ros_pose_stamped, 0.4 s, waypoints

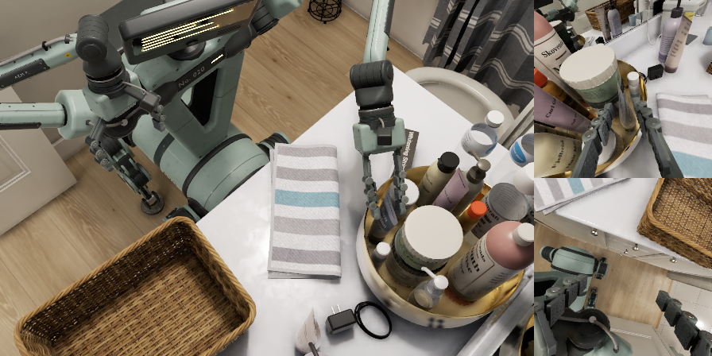R 230 -246 171, 21 -9 -97, 9 -99 11, 116. L 633 28 130, 67 -41 -62, -53 -85 0, 37. Camera 760 -420 1016, -33 32 -89, 69 72 1
right_pose: {position: {x: 0.2299, y: -0.2465, z: 0.1712}, orientation: {x: 0.992, y: 0.050, z: 0.103, w: 0.053}}
right_gripper: {position: 0.1160}
left_pose: {position: {x: 0.6333, y: 0.0281, z: 0.1298}, orientation: {x: 0.866, y: -0.246, z: 0.419, w: 0.118}}
left_gripper: {position: 0.0368}

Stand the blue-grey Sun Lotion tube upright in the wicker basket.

right_pose: {position: {x: 0.2299, y: -0.2464, z: 0.1712}, orientation: {x: 0.992, y: 0.050, z: 0.103, w: 0.052}}
left_pose: {position: {x: 0.6351, y: 0.0277, z: 0.1267}, orientation: {x: 0.866, y: -0.246, z: 0.419, w: 0.118}}
left_gripper: {position: 0.0000}
